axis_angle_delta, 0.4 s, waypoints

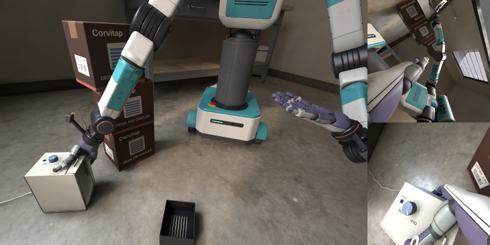R 588 -514 124, 79 -24 -56, -60 -48 -64, 93, tips 28 -22 115, 21 112 114, 4 115 118, -12 115 114, -28 110 92. L 419 187 456, 4 -35 94, 33 89 32, 27, tips 56 -104 74, 27 -141 92, 5 -150 97, -17 -142 92, -40 -121 80. Camera 919 -44 575, -85 -19 -49, -24 97 5

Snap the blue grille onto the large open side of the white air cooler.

right position: -1.0 0.3 -0.6; rotation: -0.07 1.00 -0.02 2.3; thumb: -3.0 1.3 0.1; index: 0.0 0.0 0.0; middle: 0.0 -0.1 0.0; ring: 0.0 -0.2 0.0; little: 0.0 0.0 0.0
left position: 0.1 -0.1 0.0; rotation: 0.74 0.67 -0.01 0.1; gripper: 2.7; thumb: 0.0 0.0 0.0; index: 0.0 0.0 0.0; middle: 0.0 0.1 0.1; ring: 0.0 0.0 0.0; little: 0.0 0.1 0.0
